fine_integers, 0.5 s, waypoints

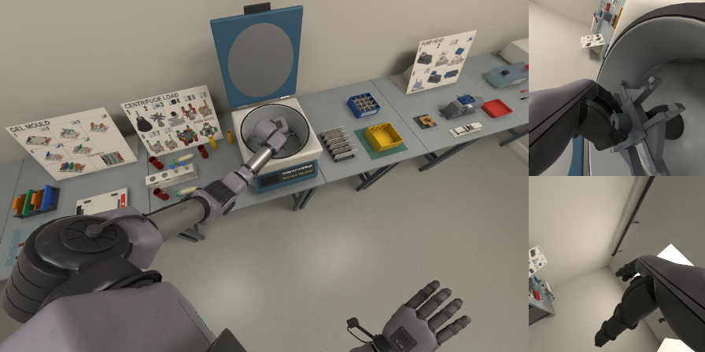R 413 -302 393, 87 -42 -24, 41 38 83, 96, tips 15 -12 123, 26 105 124, 5 106 125, -16 106 122, -40 102 103. L 677 406 191, 19 50 -84, -94 35 0, 26, tips 15 -26 124, 22 -67 125, 5 -67 125, -12 -43 55, -28 -40 51. Base. Camera 205 42 930, 32 29 -90, 68 -73 0
41332,-30182,39313,12358,13542,4053,9600,1503,-1205,12306,2592,10544,12443,500,10636,12531,-1610,10621,12173,-3973,10204,10317,67716,40650,19082,-15008,21689,4352,2604,1479,-2597,12411,2227,-6705,12514,500,-6696,12539,-1176,-4263,5527,-2769,-3989,5094,0,0,0

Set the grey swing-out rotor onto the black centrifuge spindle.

41380,-30150,39326,12358,13538,4057,9600,1499,-1201,12307,2592,10539,12445,500,10631,12533,-1610,10615,12175,-3972,10200,10320,67938,40737,17579,-14934,21753,4419,1146,1914,-6478,10710,2032,-4766,11812,500,-4717,11617,-1155,-4184,5590,-2748,-3997,5088,-12,23,1
